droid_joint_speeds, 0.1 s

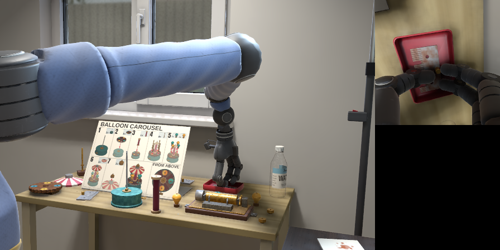R joints 101 26 -117 63 -66 11 140, 1031 -276 18, 18 -2 -98, 97 -18 18, 7, tips 0 -16 159, 15 14 160, -15 14 160. Torso joints 454. Camera -418 -803 446, 89 43 -14, 43 -90 2

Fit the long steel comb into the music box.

[0.15, 0.10, 0.07, 0.18, -0.14, 0.02, -0.05, 0.93, 0.000, -0.030, 0.000, 0.000, 0.032, 0.000, 0.000, 0.037, -0.003, 0.002]
